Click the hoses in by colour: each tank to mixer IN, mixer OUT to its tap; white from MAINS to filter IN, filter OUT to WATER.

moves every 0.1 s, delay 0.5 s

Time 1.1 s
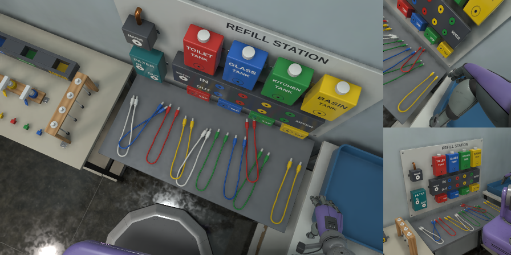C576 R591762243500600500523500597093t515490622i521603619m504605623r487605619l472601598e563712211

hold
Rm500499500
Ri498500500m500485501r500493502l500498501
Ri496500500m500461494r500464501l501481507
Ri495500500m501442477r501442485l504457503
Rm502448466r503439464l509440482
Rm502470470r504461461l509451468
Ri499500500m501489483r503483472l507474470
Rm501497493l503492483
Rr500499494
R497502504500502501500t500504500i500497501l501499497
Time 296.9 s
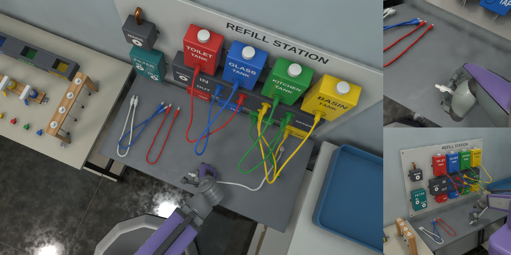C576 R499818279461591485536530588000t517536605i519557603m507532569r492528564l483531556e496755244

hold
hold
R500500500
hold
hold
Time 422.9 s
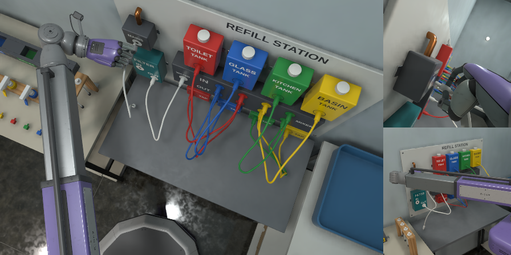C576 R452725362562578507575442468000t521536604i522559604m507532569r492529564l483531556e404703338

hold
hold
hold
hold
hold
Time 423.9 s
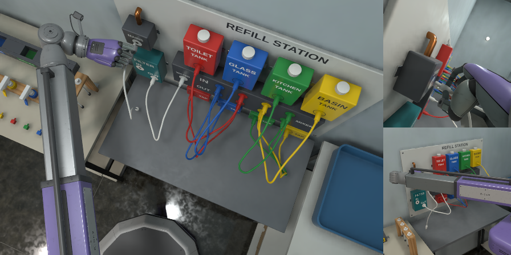C576 R452725362562578507575442468000t521536604i522559604m507532569r492529564l483531556e404703338

R501499499499501501500
R502499499497503502500i502488493
R502499500494504503500
R502499501492505503500
R503500502493505503500t500512493i496486489
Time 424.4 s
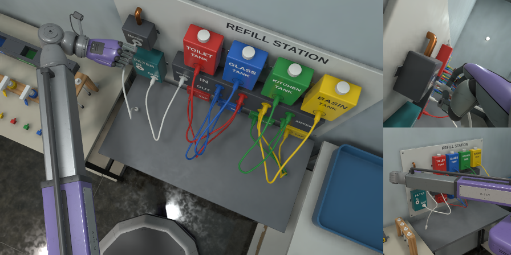C576 R452725362562578507575442468000t522536604i519559604m507532569r492529564l483531556e404703338

R503500504
R504499505
R504499506i500488492
R504499507501500499500t501514492
R505499508504500498500t502517489i503485490
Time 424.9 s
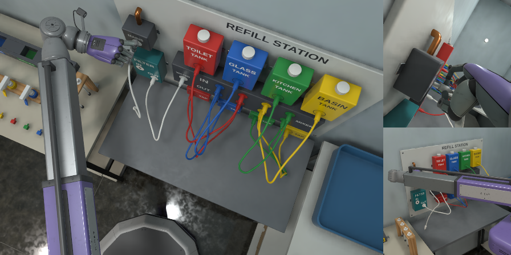C576 R453725362559580496576443469000t521535604i526558604m507532569r492529564l483531556e406701344

R506500510507498497500t500519486i503482487
R507502512511496495500t501522485i504480485
R508502512514495494500t502524483i505479483
R505501509514495494500t505526480i506477480
R504501508511496495500
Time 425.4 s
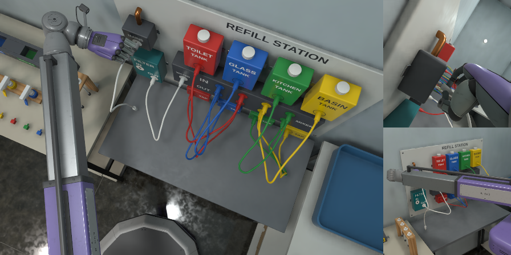C576 R453725364560580496575442467000t520535604i520559603m507532569r492529564l483531556e406702347

R504502508507498496500t507525480
R503501507503499498500i505478481
hold
R504500505
R505500504499499501500
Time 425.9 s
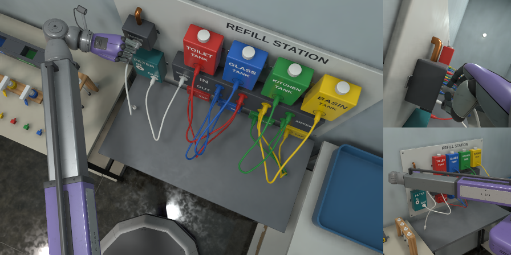C576 R455725368567573516572443460000t514536604i519558602m507532569r492529564l483531556e406706343

R505500503498498501500
R504500501498497501500
R502500498498497501500
R500500495498497501500
R500500494498497500500
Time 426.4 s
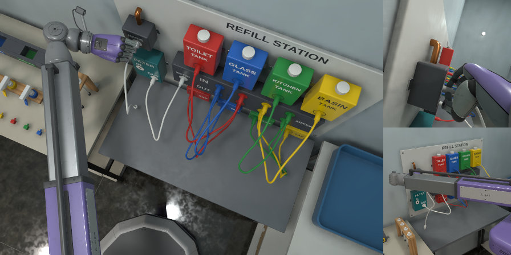C576 R455725369568571519571443459000t513537604i519558602m507532569r492529564l483531556e406706342

R500500495
hold
Rt505525478
hold
hold
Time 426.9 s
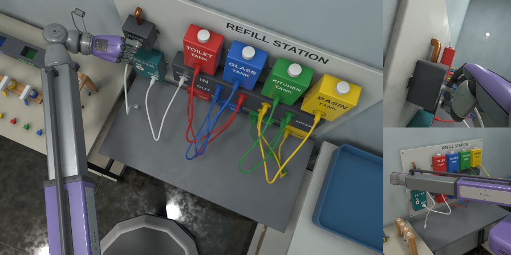C576 R455725368566572520574443465000t516536605i520558602m507532569r492529564l483531556e406705339

hold
hold
hold
Rt503519487i503484489
Rt501505497i501496498r500500499
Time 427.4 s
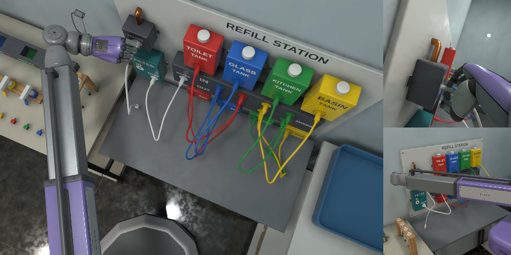C576 R455725368566573520574442465000t516537605i520558602m507532569r492529564l483531556e406705339

Rt500499500i500501500r500500499l500500499
Rr499500500l499500500
Rt500499499r499500500l500500501
Ri499500500r500500501l500500501
Rt499496500i499503501r501500500l501500500
Rt500492499i499508502m500501507r500500503l500500502
Rt499491498i498510502m500501511r500501506l500500506
Rt501495498i499506501m499502512l500500510
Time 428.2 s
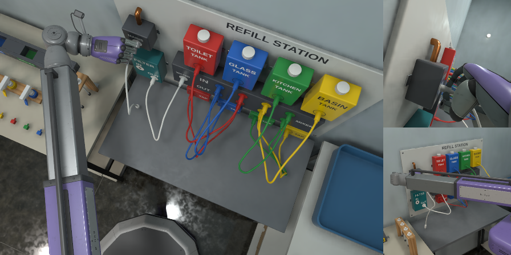C576 R455725367566573520574442465000t517535606i520560603m507532569r492529564l482531556e406705338

Rt501500499m499503510r499502509l500501507
Ri500499500m499503507r499501508l500501508
R500498499m500501503r499500505
R499496499m500501502r500501503
R496494498l500501502
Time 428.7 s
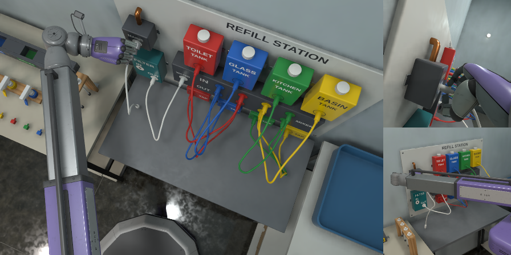C576 R455725367566572520574442465010t516526604i518568605m507533578r492529568l482531560e406706338

R490490496
R484488493499499500500
R479489490497497500500m500500501
R477495487494494500500
R476505484489489499500
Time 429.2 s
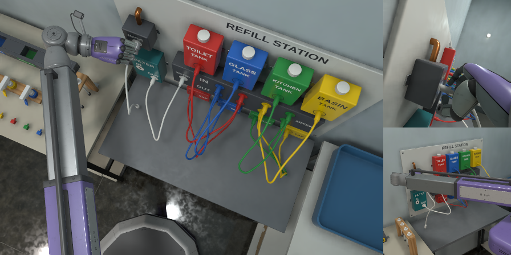C576 R454724367566572520574442465010t518527604i518569605m506536586r491531578l482532569e405705338

R477515483484485498500
R480522482481481498500
R483526484479480498500
R487528485478479498500
R490529488478478498500
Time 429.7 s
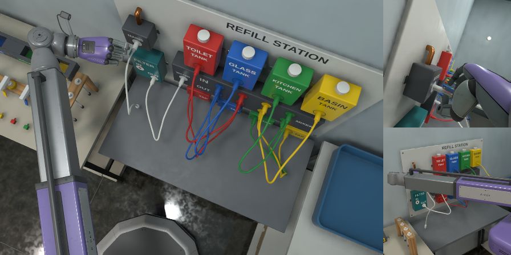C576 R445721363565573519576440473010t518527604i518568605m506536587r491532578l481532570e396703331

R495529490478479498500
R498528492478479498500
R500529493478478498500
R501528493478478498500
R501528493478479498500
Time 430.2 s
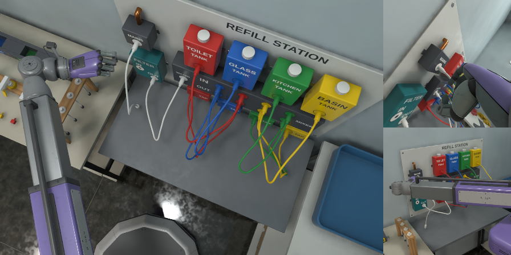C576 R435734356562577514574436521010t518527604i518568605m506536587r491532578l481532570e393712313

R500529493478479498500
R500531494479479498500
R500534495480480498500
R501540496482482498500
R501545498484484498500
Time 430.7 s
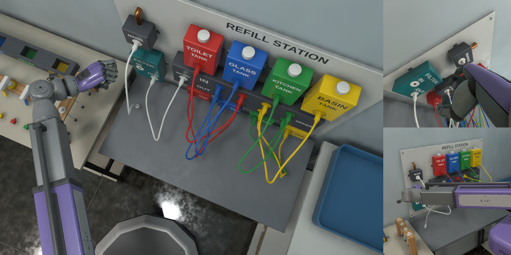C576 R434749352562578507554451568010t518527604i518568605m506536587r491532578l481532570e399719302

R502551499486486499500
R502553500488488500500
R503552500491491500500
R503547500494494500500
R502541499496496500500
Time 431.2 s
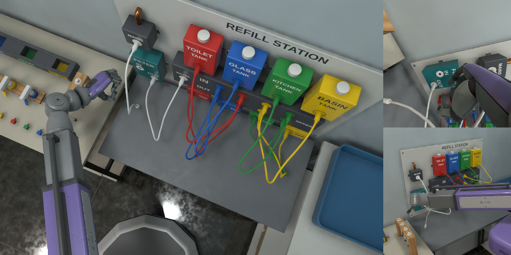C576 R434767350564577501524479595010t518527604i518568605m506536587r491532578l481532570e405729297

R502536499
R502535499
R502532500
R502529500
R502524500
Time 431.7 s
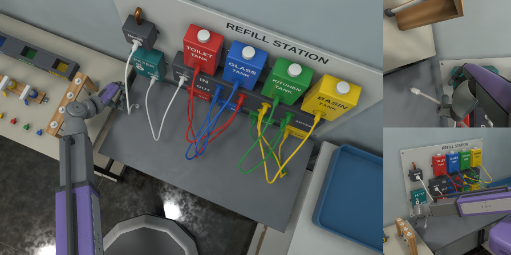C576 R435793350566575499508495600010t518527604i518568605m506536587r491532578l481532570e408747299

R502516500
R502509499
R501503499
hold
hold
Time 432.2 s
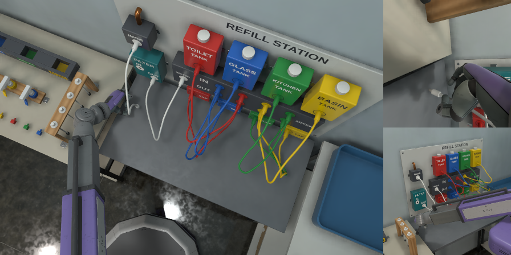C576 R436810350566575498507496600010t518527604i518568605m506536587r491532578l481532570e409761300

R505500500
R509503501500500501500
R515505501
R517505500
R515504499
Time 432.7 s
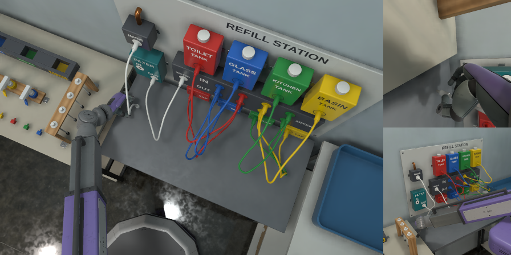C576 R436813350565576498507496600010t518527604i518568605m506536587r491532578l481532570e409763300

R509502499
R504501499
hold
hold
hold
